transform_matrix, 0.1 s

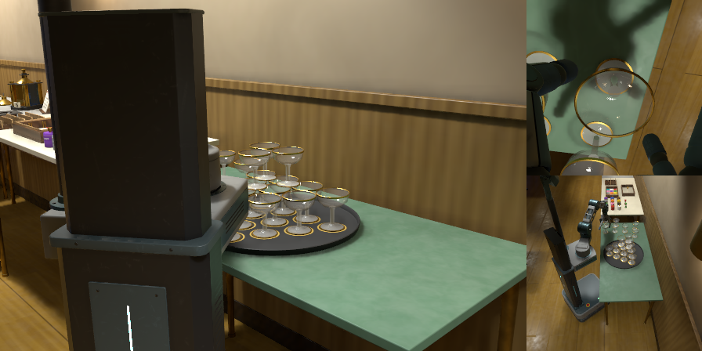R 590 360 812, 0 0 -100, -31 95 0, 106, tips 0 -63 158, 126 0 136, 0 62 158, -126 0 136. Base. Camera -918 -350 1227, 95 19 -26, 19 -98 -2
matrix: -0.950 -0.313 -0.003 0.590 -0.313 0.950 0.003 0.360 0.002 0.003 -1.000 0.812; gripper: 0.106; thumb: 0.000 -0.063 0.158; index: 0.126 0.000 0.136; middle: 0.000 0.062 0.158; ring: -0.126 0.000 0.136
base: 0.000 0.000 0.000

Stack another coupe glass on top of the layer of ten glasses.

matrix: -0.950 -0.313 -0.001 0.590 -0.313 0.950 0.003 0.360 0.000 0.004 -1.000 0.802
